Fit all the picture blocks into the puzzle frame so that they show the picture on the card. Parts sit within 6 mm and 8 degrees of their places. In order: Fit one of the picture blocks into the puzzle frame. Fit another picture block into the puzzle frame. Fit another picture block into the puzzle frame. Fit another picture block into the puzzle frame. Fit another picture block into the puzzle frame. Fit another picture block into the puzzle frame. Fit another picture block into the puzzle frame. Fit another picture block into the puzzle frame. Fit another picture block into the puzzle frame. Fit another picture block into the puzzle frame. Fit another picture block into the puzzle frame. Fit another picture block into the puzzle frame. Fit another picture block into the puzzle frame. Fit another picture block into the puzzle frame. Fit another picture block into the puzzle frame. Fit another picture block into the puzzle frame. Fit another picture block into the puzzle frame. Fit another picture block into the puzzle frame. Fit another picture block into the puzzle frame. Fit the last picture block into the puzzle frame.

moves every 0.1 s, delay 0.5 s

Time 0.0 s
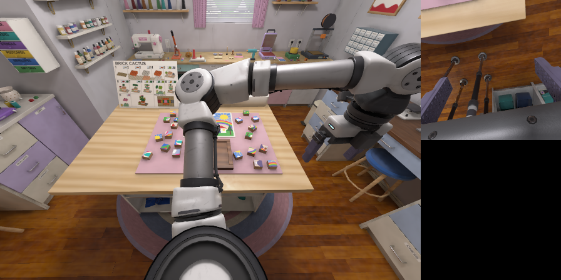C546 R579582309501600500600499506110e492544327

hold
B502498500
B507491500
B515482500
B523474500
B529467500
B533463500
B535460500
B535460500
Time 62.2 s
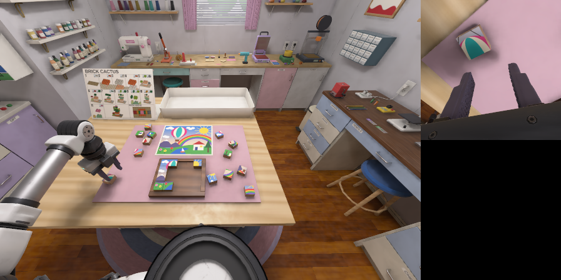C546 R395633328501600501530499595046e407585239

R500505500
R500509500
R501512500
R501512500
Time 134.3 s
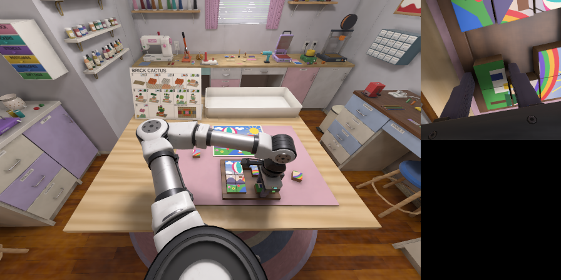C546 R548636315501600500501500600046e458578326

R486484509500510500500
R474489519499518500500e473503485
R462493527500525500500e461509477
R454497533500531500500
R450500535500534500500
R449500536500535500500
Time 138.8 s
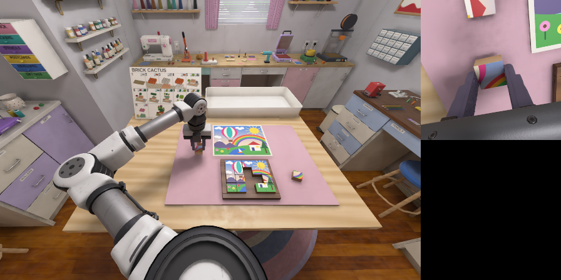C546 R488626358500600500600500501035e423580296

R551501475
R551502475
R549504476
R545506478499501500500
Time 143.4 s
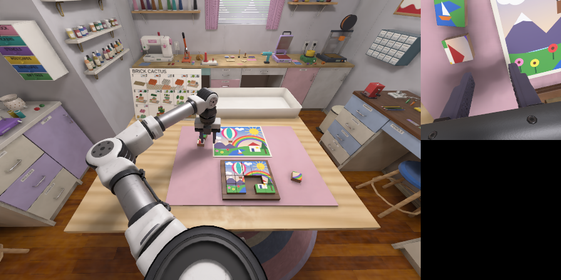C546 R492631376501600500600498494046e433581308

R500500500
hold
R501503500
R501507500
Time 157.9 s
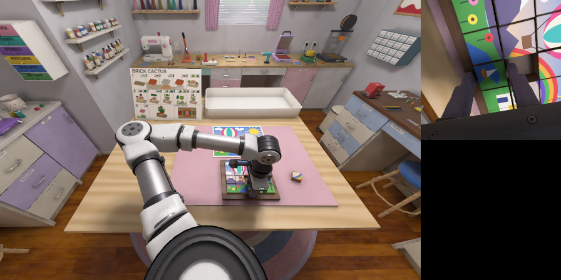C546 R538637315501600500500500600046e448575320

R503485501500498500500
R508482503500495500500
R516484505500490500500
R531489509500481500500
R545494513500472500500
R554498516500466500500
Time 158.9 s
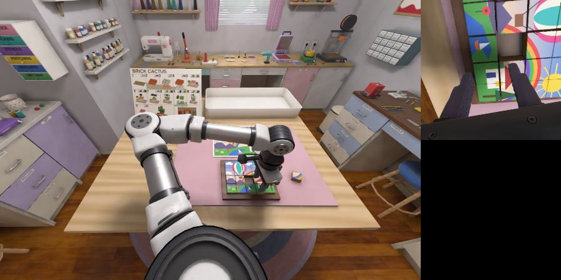C546 R550630318501600500475501597046e460570326

R552506516500467499500
R539507512500475499500
R525507507501484500500
R511504504501492500500
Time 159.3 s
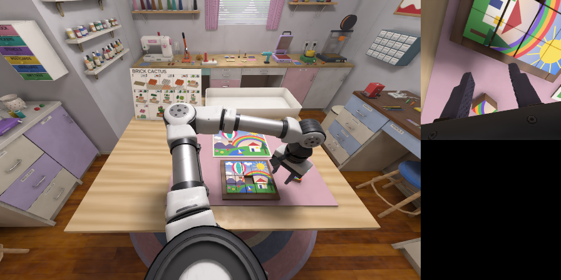C546 R573630325500600500430500572046e484569333

hold
R500500501
hold
hold
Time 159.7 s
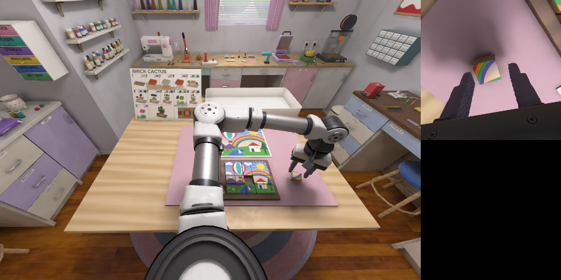C546 R590632329501600499410501543046e500570334

R500505500
R499510500
R499513500
R500512500
R501509500
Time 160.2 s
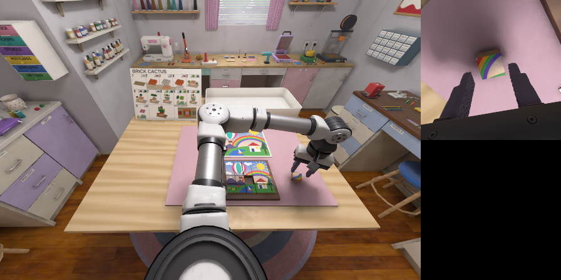C546 R591633330501600500408501540046e501570334

R500505500500500500484
R500503500
hold
R500501500
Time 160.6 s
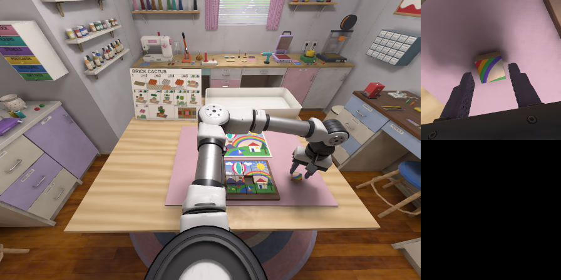C546 R591637330501600500408501540046e501572334

hold
hold
R500501500500500500495
hold
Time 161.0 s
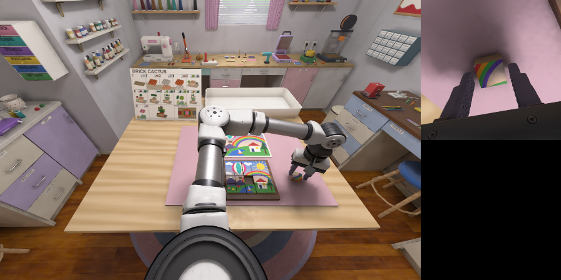C546 R591639330501600500408501540036e501572334

hold
R498492500500502500500
R497483500500505500500
R494475499500510499500
R490473499500515500500
R482478498500527500500
R474485498500538500500
R468492496499547500500
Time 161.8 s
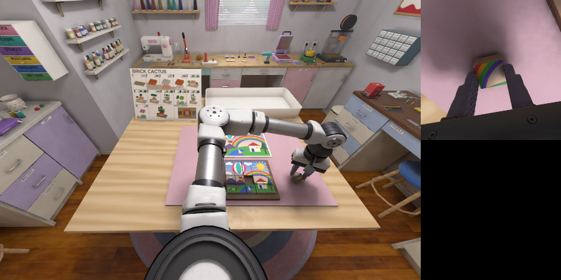C546 R590636330501600500410501543035e500571334

R466495496499551500500e467508498
R465498496500553500500
R465500496500553500500
R465501496500553501500
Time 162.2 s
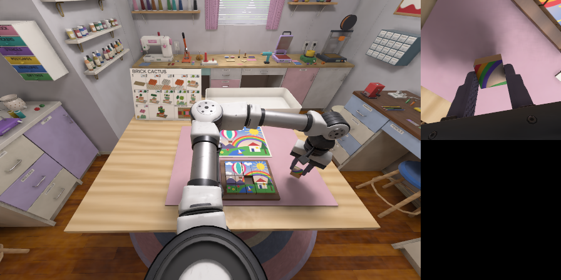C546 R584627329501600500430501571035e493567333

R466500496500553500500
R466500496500552500500e465509490
R465500496500552500500e466512489
R465500496500553501500
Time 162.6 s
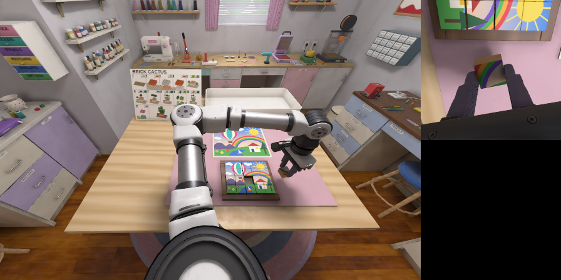C546 R570626328501600500494500600035e479571332

R466501497500553500500
R467505496500551500500
R470506497500546500500
R477507497501535501500
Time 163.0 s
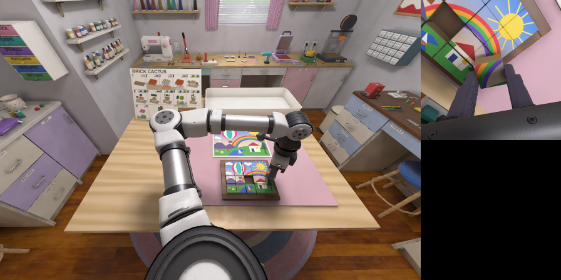C546 R556625326501600500562499578035e465573328

R485507498501522501500
R493505499500511500500
hold
hold
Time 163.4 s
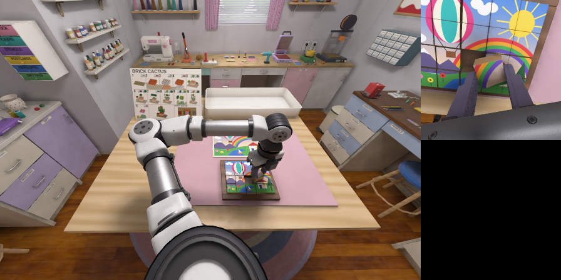C546 R542627325502600500598499520035e452578322

hold
R501501500
R500504500
R500506500
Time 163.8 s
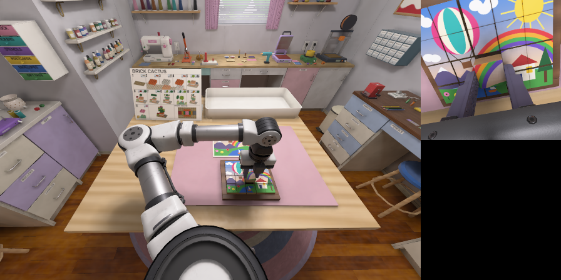C546 R538629324501600500600499499035e448579320

R500506500
R500506500
R500506500
R500506500
R500506500
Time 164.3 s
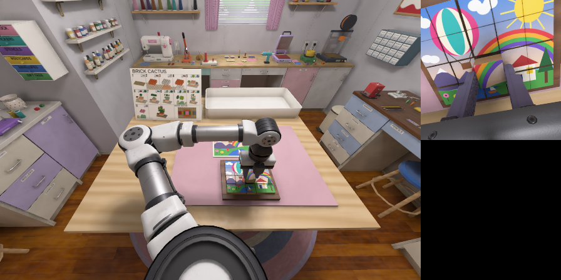C546 R538631324501600500600499499035e448580320

R500506500
R500505500
R500505500
hold
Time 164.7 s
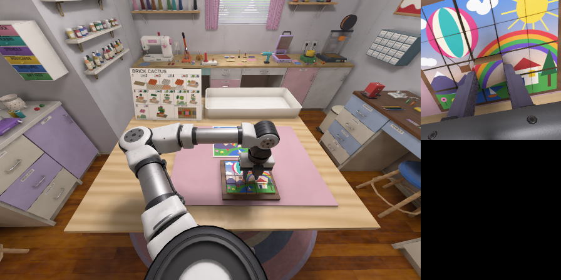C546 R538633324501600500600499499035e448581320

R500502500500500500511
hold
hold
hold
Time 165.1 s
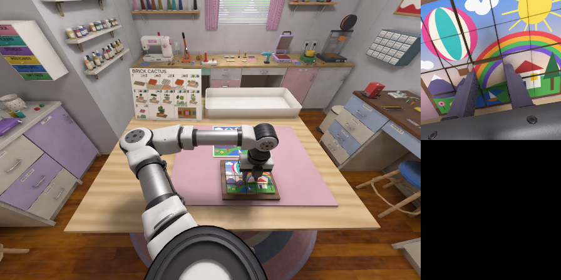C546 R538635324501600500600499499035e448582320

hold
hold
hold
hold
R500493500e500500502
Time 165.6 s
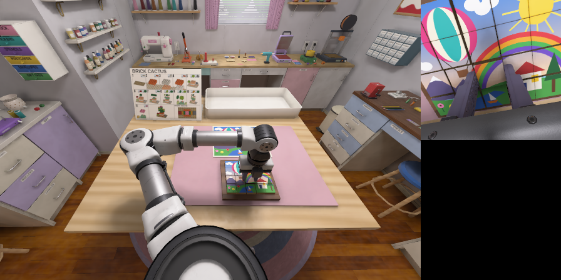C546 R538636324501600500600499499046e448582320

R500484500
R499472498
R498461496
R495455491
R493454489e495459492
R493460487e495461491
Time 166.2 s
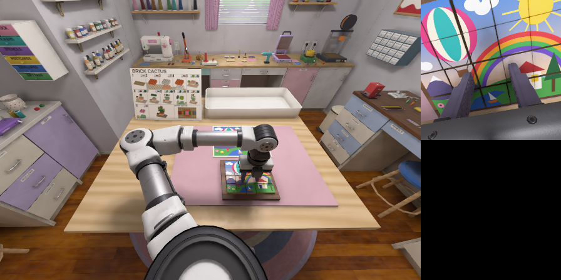C546 R538633324501600500600499499046e448581320

R494468488e496471492
R496480491
R497488495
R498495497
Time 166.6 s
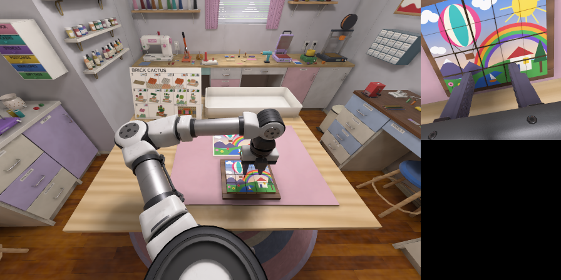C546 R537617322501600500600499499046e447570318

R499498499
hold
hold
hold
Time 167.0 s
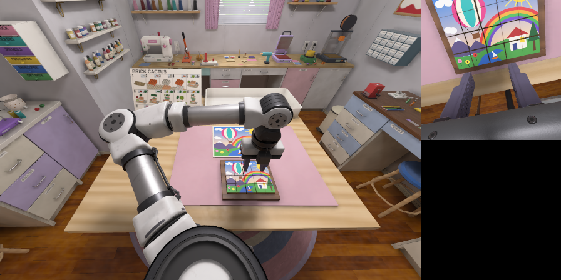C546 R535606317501600500600499499046e445563316

hold
hold
hold
hold
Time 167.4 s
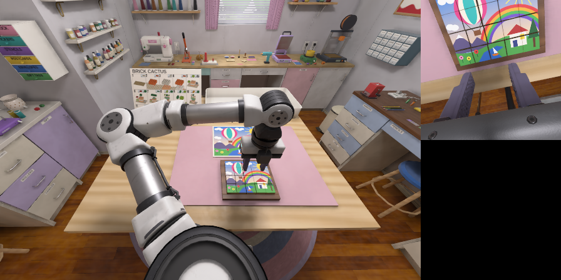C546 R535606317501600500600499499046e445563316

hold
hold
hold
hold
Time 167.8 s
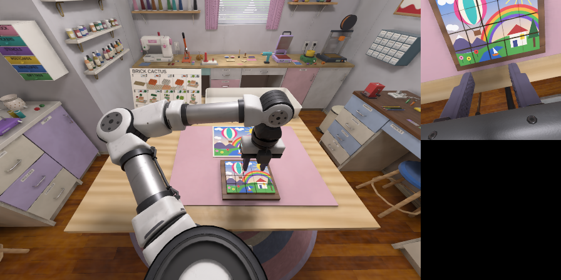C546 R535606317501600500600499499046e445563316

hold
hold
hold
hold
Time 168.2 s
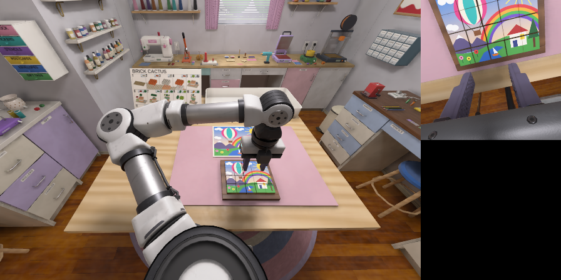C546 R535606317501600500600499499046e445563316

done
